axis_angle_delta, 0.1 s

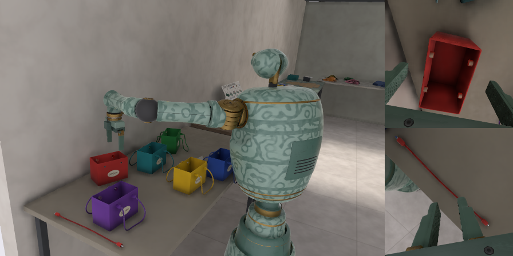R 396 -171 162, 1 17 -99, 100 0 1, 26. L 462 577 170, 0 0 -100, -99 -14 0, 110. Base. Camera -796 958 688, 80 -51 -31, -52 -85 6

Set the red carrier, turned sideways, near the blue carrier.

right position: 0.0 0.0 0.0
left position: -0.3 1.2 -0.9
base: 0.0 0.0 0.0
